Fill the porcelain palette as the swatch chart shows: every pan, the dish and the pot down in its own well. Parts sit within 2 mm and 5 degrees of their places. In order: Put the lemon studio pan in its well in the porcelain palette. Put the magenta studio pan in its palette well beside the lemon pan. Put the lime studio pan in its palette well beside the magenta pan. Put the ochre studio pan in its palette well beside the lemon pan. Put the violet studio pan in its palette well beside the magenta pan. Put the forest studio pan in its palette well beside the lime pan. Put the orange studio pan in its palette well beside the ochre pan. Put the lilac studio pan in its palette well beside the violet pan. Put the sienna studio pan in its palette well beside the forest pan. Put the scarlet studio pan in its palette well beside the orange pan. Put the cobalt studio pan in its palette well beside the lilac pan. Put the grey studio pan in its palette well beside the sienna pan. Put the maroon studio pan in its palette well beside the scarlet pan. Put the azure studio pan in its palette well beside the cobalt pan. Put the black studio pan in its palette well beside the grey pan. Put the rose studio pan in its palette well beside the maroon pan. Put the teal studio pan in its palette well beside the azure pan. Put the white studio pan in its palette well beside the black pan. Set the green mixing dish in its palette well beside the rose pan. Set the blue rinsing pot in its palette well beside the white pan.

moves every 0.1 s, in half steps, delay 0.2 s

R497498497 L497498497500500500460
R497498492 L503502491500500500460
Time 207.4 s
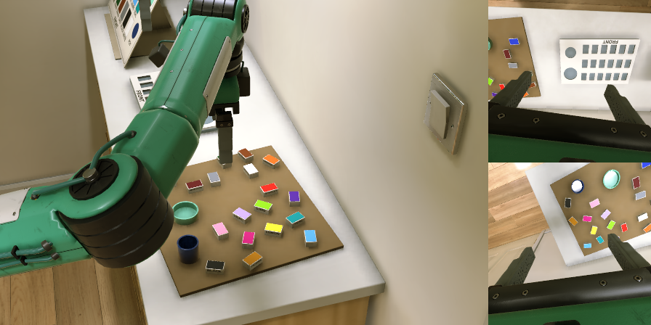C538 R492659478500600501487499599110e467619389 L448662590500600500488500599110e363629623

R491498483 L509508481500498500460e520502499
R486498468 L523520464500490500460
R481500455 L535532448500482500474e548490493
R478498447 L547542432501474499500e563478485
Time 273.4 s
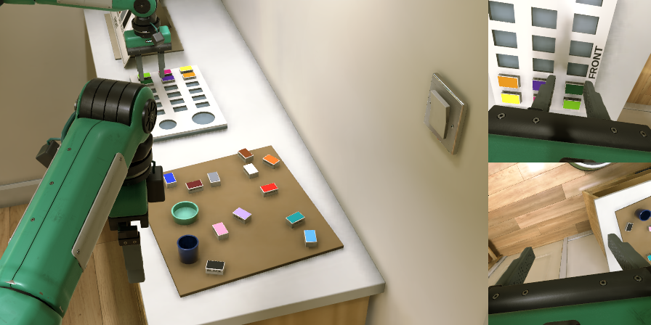C538 R465659416501600500487500599110e438629330 L443725632501600499402501478042e350656626

L588494405500536497500e600476492
L587496403499538499500e610478484
L588498405500538500500
L588498405500536500500
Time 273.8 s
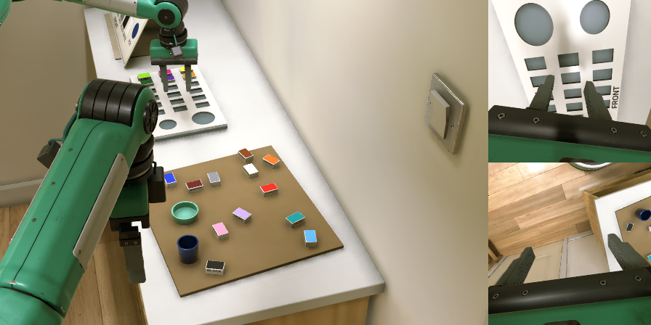C538 R466659416501600500487500599110e438629330 L462724613501600500400501503045e370651625

L588498405500536500500
L588498405499536499500
L590496403499536499500e610490449
L588498405500536497500e608492442
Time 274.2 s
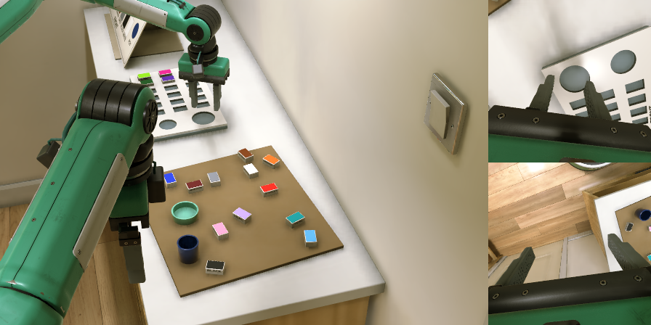C538 R466659416501600500487500599110e438629330 L480724593500600500404500530045e393648620

L587496406501536499500e602498437
L583500411501534499500e594504434
L576502418499532499500e587506433
L564508431499526499500e570510439
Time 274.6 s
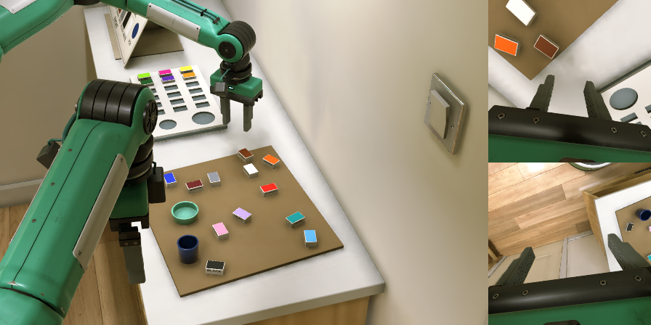C538 R466659416501600501487500599110e438629330 L499724573500600500415500553045e414646609

L550512446501516499500e559514445
L537516460501508499500e542514457
L522518477
L507520493
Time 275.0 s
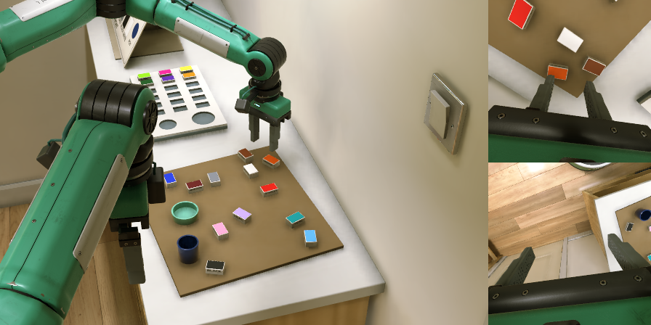C538 R466659415501600501487500599110e438629330 L513726558500600500427500568045e430648596

L499514499
hold
hold
hold
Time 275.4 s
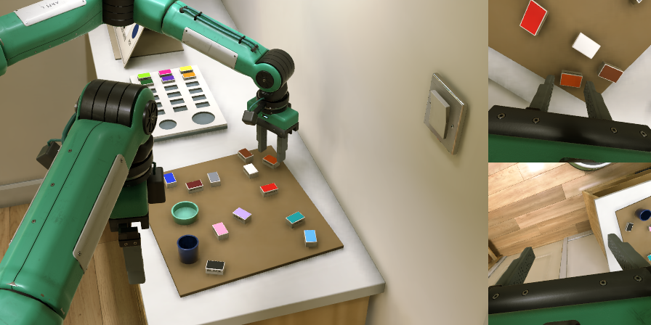C538 R466659415501600501487499599110e438629330 L516730555500600500428500569045e433650593

hold
hold
L497498503
hold
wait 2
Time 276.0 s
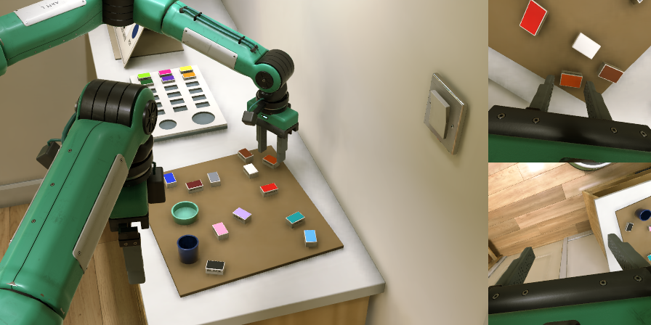C538 R466659415501600501487499599110e438629330 L516730555501600500428500569045e433650593

L499506501
L497514503500498500500
L497518503
L499518501
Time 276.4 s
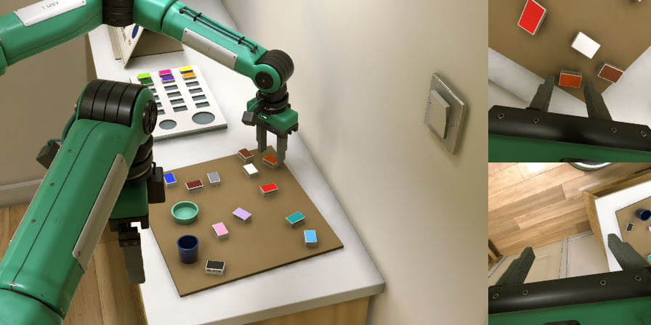C538 R466659415501600501487499599110e438629330 L516731556501600500428500569045e433650593

L497514500
L497508500
L497502500
hold
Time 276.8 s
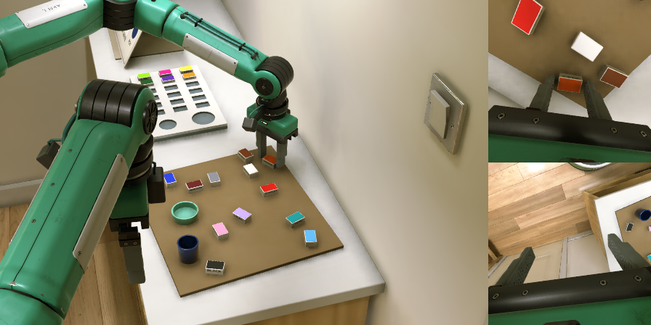C538 R466659415501600501487499599110e438629330 L516735556501600500427500569045e433653593

L499498499500500500480
hold
hold
hold
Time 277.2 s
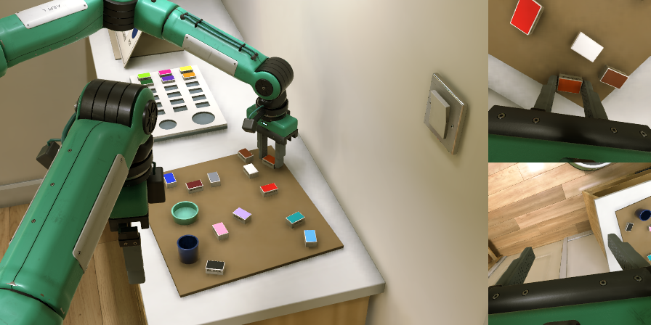C538 R466659415501600501487499599110e438629330 L516735556501600500427500568034e433653593

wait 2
L497484500
L497470503
L491452513500498500500
L480446530500492500500e478470521
L463452561500480500500
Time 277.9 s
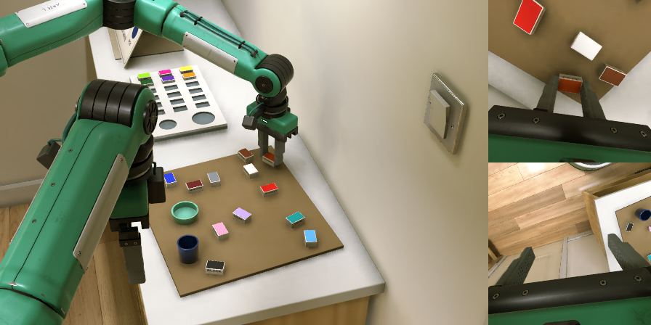C538 R466659415501600501487499599110e438629330 L516731556501600500427500568033e432651594

L447466587499468501500
L436482602497462500500
L435490609500458500500e426494557
L433494610500458500500e426496551
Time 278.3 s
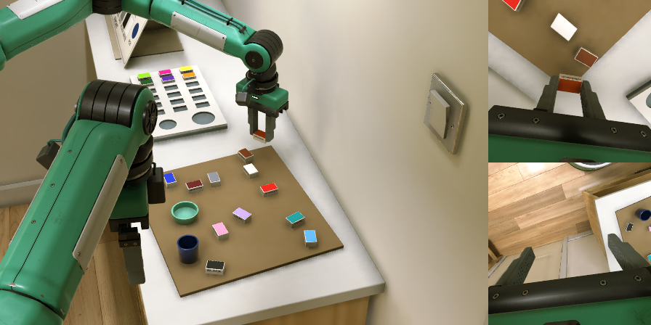C538 R466659415501600501487499599110e438629330 L509723567501600500419500558033e424647601

L432496609500458500500e424500547
L431498610500458500500
L432498609501458501500
L432500609500458503500
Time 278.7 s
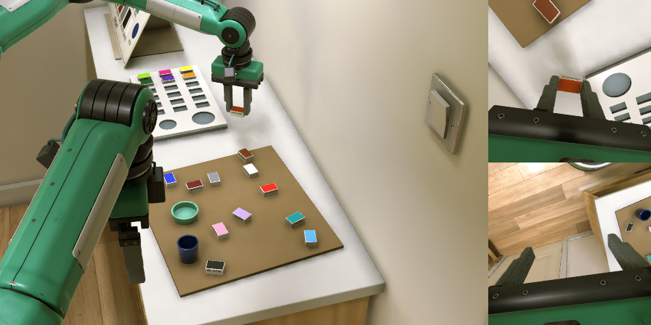C538 R466659416501600501487499599110e438629330 L496722591501600499405501531033e406646614

L432498609500458500500
L435500606500458500500e437504521
L437502603501458501500
L444504593501464501500
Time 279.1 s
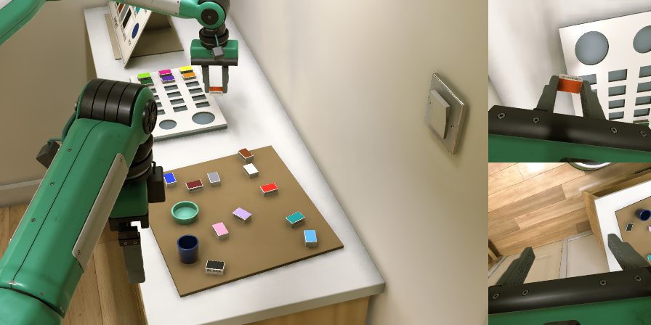C538 R466659416501600501487499599110e438629330 L482722614501600499400501501033e390649621

L451508577500470500500
L460516561501480499500
L471522544
L485524522
